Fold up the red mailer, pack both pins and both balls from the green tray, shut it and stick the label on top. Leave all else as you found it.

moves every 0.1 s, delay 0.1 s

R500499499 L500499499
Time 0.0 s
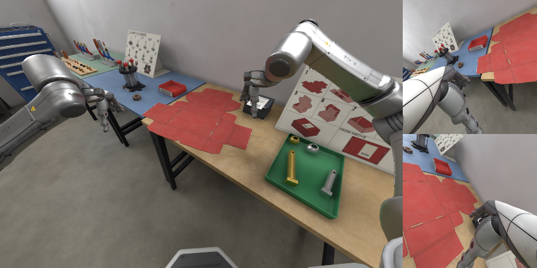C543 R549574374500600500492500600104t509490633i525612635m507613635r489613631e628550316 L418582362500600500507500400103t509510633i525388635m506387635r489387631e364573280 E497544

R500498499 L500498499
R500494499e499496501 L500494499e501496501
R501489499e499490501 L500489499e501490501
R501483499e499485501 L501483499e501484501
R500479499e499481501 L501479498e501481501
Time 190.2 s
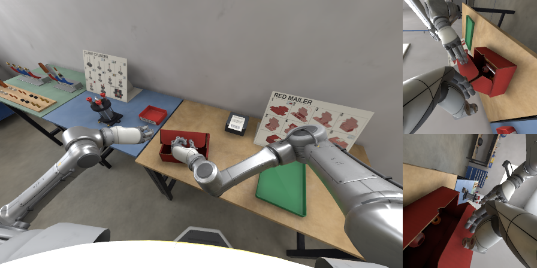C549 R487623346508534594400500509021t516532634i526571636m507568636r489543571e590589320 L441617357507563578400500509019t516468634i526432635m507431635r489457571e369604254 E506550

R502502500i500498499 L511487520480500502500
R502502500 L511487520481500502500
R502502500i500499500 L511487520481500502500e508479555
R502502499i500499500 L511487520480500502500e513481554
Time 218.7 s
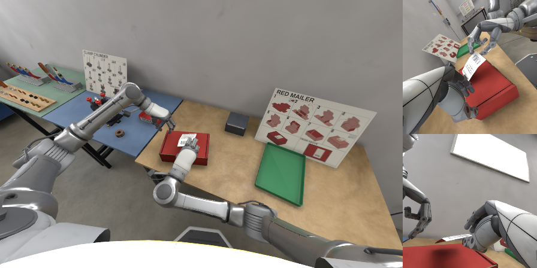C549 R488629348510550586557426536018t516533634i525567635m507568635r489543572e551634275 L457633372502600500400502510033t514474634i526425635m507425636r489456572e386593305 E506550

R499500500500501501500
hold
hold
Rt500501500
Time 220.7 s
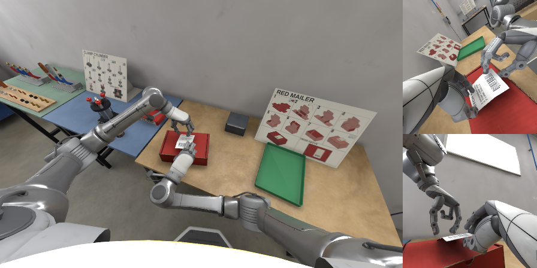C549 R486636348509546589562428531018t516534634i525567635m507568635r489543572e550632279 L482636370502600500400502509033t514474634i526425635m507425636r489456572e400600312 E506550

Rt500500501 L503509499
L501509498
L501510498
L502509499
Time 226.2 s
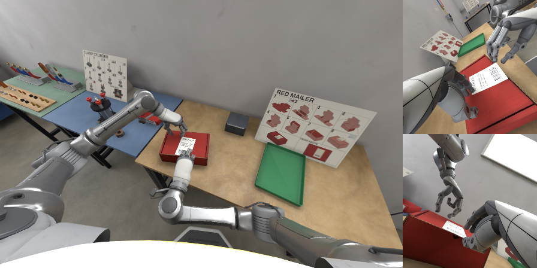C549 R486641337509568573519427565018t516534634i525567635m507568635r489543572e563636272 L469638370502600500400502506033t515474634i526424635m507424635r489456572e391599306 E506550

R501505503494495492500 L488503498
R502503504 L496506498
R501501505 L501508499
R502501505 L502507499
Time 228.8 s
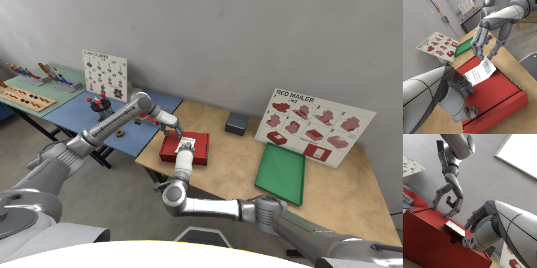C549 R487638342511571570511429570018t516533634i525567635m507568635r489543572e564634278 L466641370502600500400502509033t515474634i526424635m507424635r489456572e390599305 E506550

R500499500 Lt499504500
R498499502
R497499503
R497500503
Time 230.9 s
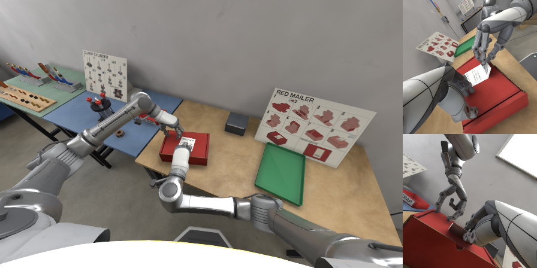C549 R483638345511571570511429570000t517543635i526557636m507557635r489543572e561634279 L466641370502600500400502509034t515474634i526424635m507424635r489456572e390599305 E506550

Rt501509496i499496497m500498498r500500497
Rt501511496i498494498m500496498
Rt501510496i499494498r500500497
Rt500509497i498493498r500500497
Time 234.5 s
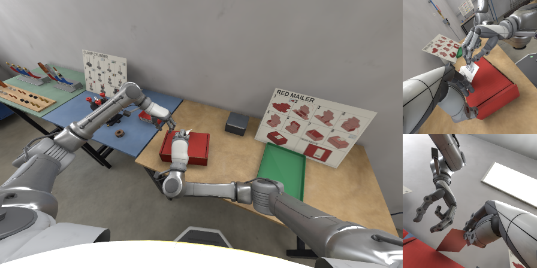C549 R482627355509540591504408540000t518545634i526556635m506556634r489547560e564627289 L457633373502600500401502510034t514474634i526424635m507424635r489456572e386593305 E506550

R507518487t497505498 L524499496
R506519489t497505498e503504493 L531501496
R505519491t497504498i499496499 L533503496
R504514494t497504498 L526503496
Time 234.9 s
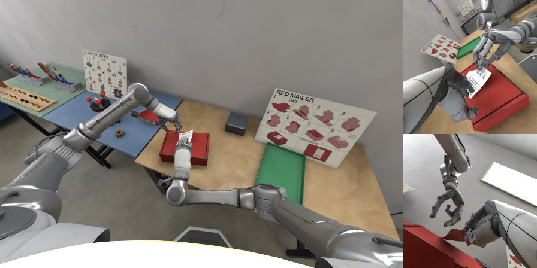C549 R484635351509540591504408540000t518545634i526556635m506556634r489547560e565630286 L468634372502600500401502510034t514474634i526424635m507424635r489456572e392595309 E506550

R502507496t497504499 L513501497
R501501498t497505499i499497499 L503499498
Rt497505499
Rt497506498
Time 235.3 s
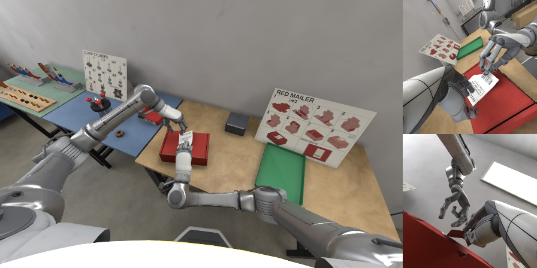C549 R485637350509540591504409540000t518545634i526556635m506556634r489547560e566630285 L471634371502600500401502510034t515474634i526424635m507424635r489456572e393596309 E506550

Rt498503499i499498499m500499500 L503499499
Rt500499500i500499500m500499500 L506500498
Ri500501500m500501500 L508501498
Rt500499500 L508501498
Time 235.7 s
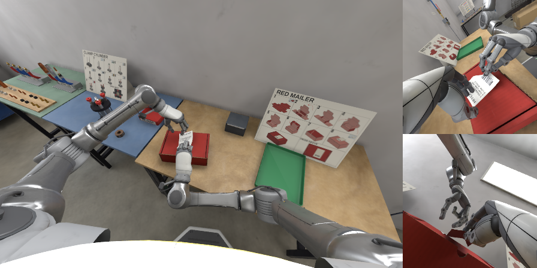C549 R485637350509541591504409540000t517544634i526556636m506556634r489547560e566630285 L473634371502600500401502510034t515474634i526424635m507424635r489456572e394597310 E506550

Rt500499500i500502500m500502500 L508500498
Rt500498500m500502500 L509500498
Rt499494500i500505500m500505500 L509500498
Rt498489500i500509500m500509501r500498505 L508501498
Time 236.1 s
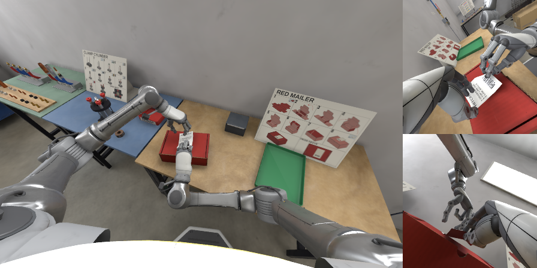C549 R485637350509541591504409540000t517542634i526559635m506559634r489547560e566630285 L476635371502600500401502510034t515474634i526424635m507424635r489456572e396598311 E506550

Rt498487500i500509500 L508501498
Rt498489500m500506501r500499506 L508500498
Rr500499506 L509500498
Rr500499505 L509500498
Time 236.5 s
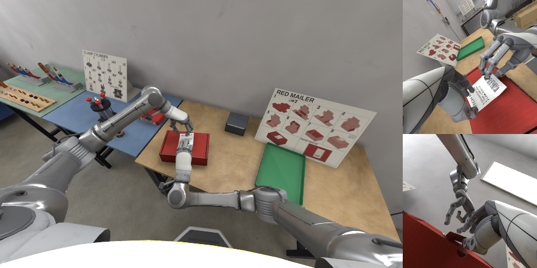C549 R485637350509541591504409540022t515529634i526567635m506567635r489545567e566630285 L479635370502600500401502510034t515474634i526424635m507424635r489456572e398598311 E506550

Rr500499504 L509501498
Rt500501500r500499502 L508501498
Rt500502500 L506500498
Rt500503500 L504499499
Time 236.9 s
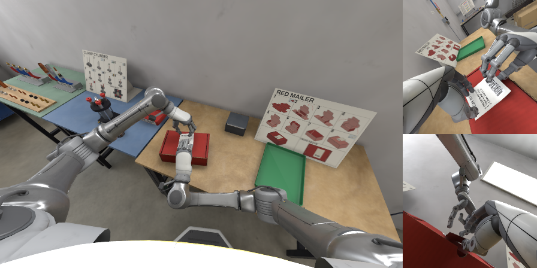C549 R485637350509541591504409540022t515529634i526568635m506567635r489543571e565630285 L482636370502600500401502510034t515474634i526424635m507424635r489456572e399599312 E506550

Rt501503500
Rt500503500
hold
Rt500502500
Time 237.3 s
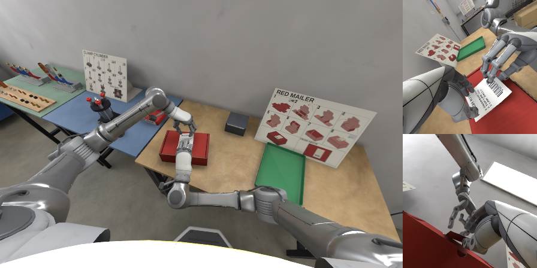C549 R485637350509541591504409540019t516532634i526568635m506567635r489543571e565630285 L483636370502600500401502510034t515474634i526424635m507424635r489456572e400599312 E506550

hold
L501502499
Rt500501500 L501508499
L502513499
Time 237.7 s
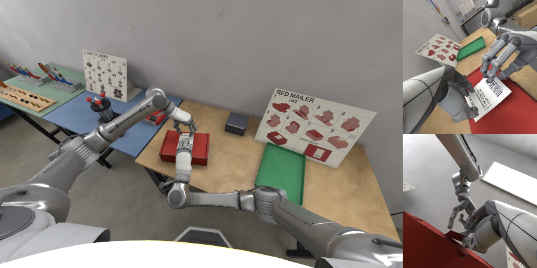C549 R485637350509541591504409540018t516534634i526568635m506567635r489543571e565630285 L483638370502600500401502510034t515474634i526424635m507424635r489456572e400600312 E506550

L502515500
L502512500
hold
hold
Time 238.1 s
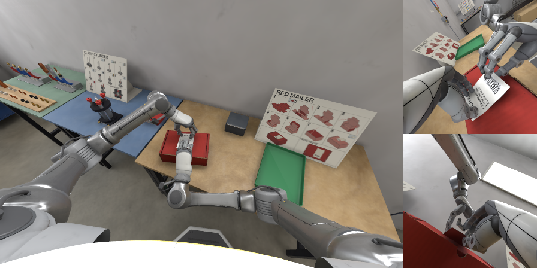C549 R485637350509540591504409540018t516534634i526568635m506567635r489543571e565630285 L483641371501600500401501510034t514474634i526424635m507424635r489456572e401601312 E506550

Rt500499500
L500501497
L500495493
L500492487
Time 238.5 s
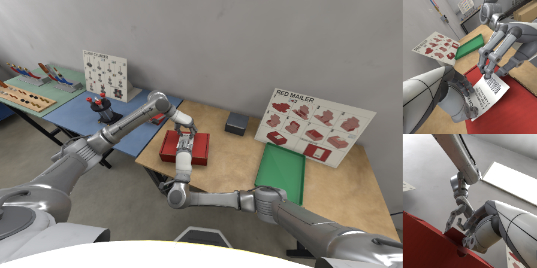C549 R485637350509541591504409540018t516533634i526568635m506567635r489543571e565630285 L483641370501600500401501510034t514474634i526424635m507424635r489456572e400601311 E506550

Rt500501500 L500493480
L500501480
L500509487
L501510495
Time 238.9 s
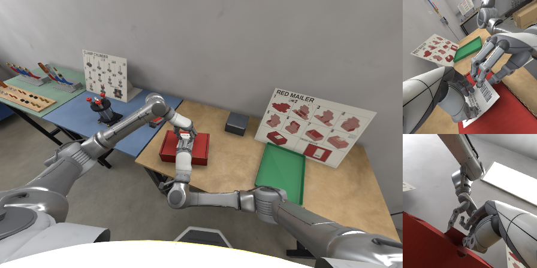C549 R485637350509541591504409540019t515532635i526568635m506568635r489543571e566630285 L483641363502600500401502510034t515474634i526424635m507424635r489456572e397603308 E506550

L501506499
hold
Rt501503499
R500499494t501504499 Lm500501500
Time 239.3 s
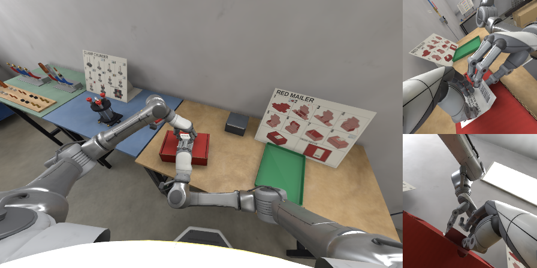C549 R485637350509540591504409540020t515531635i526568635m506568635r489543571e565630285 L483642363501600500401501510034t515474634i526424635m507424635r489456572e397603308 E506550

R499499487
R499498484t501506499
hold
R500496493t501508498
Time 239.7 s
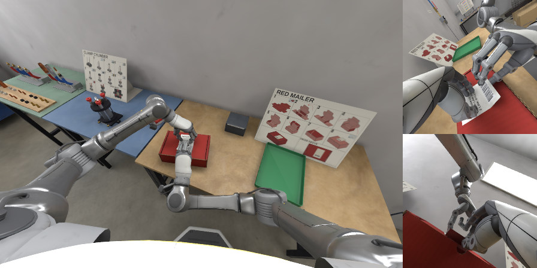C549 R484638347509540591504409540021t515530635i526568635m506568635r489543571e565631283 L483642363501600500401501510031t515472633i526424635m507425635r489456572e397603307 E506550

Lt499504501
Rt502508497
L500506500t499505501
L500508500
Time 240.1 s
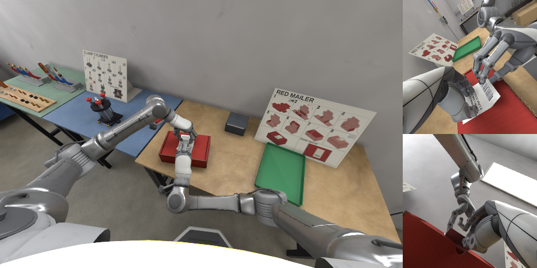C549 R484637347509540591504409540019t515532634i526568635m506568635r489543571e565631283 L483642363501600500400501510031t515472633i526424635m507425635r489456572e397603308 E506550

R499497493t501507498 L500509500t499506502m500499501
R498495487
R497494481t502508498 L500510501t499507502m500498501
R496492477t502510497
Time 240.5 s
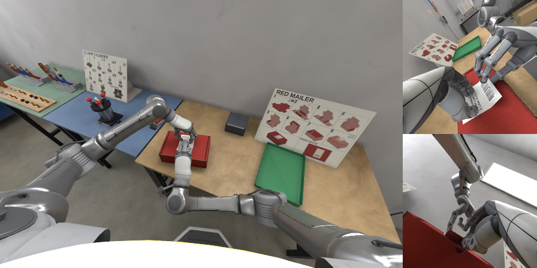C549 R484637344509540591504409540021t515530635i526568635m506568635r489543571e565632282 L483642363501600500400501510030t515471634i526424635m507425635r489456572e398603308 E506550

R497493479t502511497e497503496 L500510500t498509501
R499496489t500501500
Rt499495502 L499510500499500499500t498510501
Lt498511502
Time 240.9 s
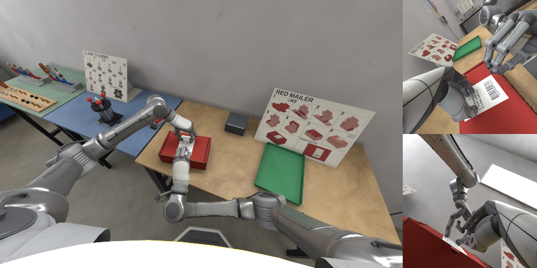C549 R483635340509540591504409540014t516537633i526568635m506568635r489543571e564633282 L483642364501600501400501510030t515471633i526424635m507425635r489456572e398603309 E506550

Lm500497501
Lt498512502
Lm500497502
R500500501 Lt498513502
Lt498514502m500497502
Lm500496502
Lt497515502
hold
R501499498 Lm501495501
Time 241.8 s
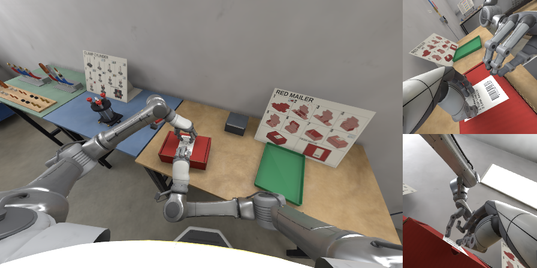C549 R483635340509540591504409540017t516534634i526568635m506568635r489543571e564633282 L483641364501600501400501510030t515472634i526424635m507426635r489456572e398603309 E506550

R506495488 L499509499499503499500t497516501
R512491476e513511479 L500508498499506499500t497517501
R516489469e516512474 L501506497499507499500m500496501
R518489468e516512472 L500505495500507500500t497517501
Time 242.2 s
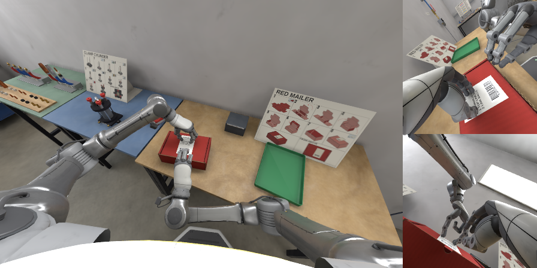C549 R487632331509541591504409541017t516534634i526568635m506568635r489543571e569636275 L484641363502600500401502516035t514475634i526424635m507423635r489456572e398602310 E506550

R521489472e519509473 L499505490t498509501m500499501
R524488476e523506478 L497505484500503499500t500495499i500502499m500503499r500500499
R527487478e525501487 L496505480499501499500t502483497i499505499m500507498r500500497
R529488480e527500489 L496505478t503474495i499508498m499509497
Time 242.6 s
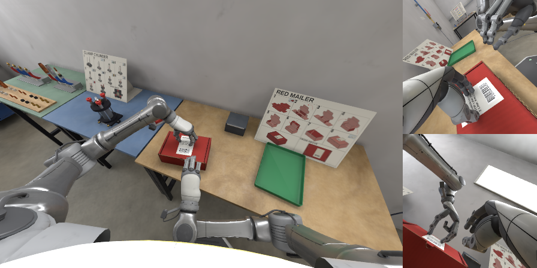C549 R497627321508541591504409541017t516534634i526568635m506568635r489543571e578638266 L483641358501600501402501520036t514478634i526426634m507425635r489456571e396603307 E506550

R533490485e529501480 L498505478t502478496i499507499r500500497
R535492489e532500477 L499503478t499506502i501496502m500496502r500500502
R537493491e534495484 L498502479t497515503i501492502
R534494492e533492491 L497502481i501489502m501493502
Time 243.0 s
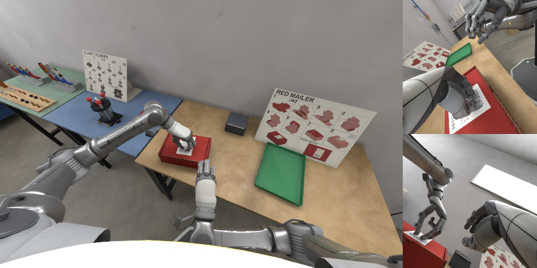C549 R511624316508541591504409541017t516534634i526568635m506568635r489543571e592638258 L482642350502600500402502520022t516466633i525428635m506427635r489457570e392604302 E506550

R521497495e520494496 L498503488t498511502i501493501m501496501
R508499498 Lt498508502i500499501m500497501
Lt499507502i500502500
Lt499507501
